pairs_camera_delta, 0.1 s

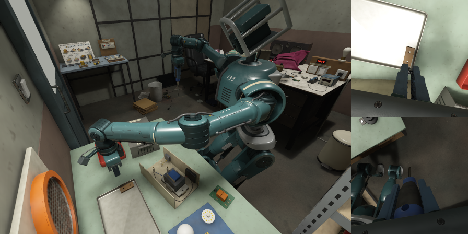R 13 -264 1043, 3 83 55, -33 -52 79, 32. L -234 217 642, 3 83 55, -53 -45 72, 8. Base. Camera 662, -3 -83 -56

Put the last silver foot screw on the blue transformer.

R: position x=+0 y=+0 z=+0 grip=-32 | L: position x=+0 y=+0 z=+0 grip=-7 | base forward=+0 left=-3 turn_left=+1.3
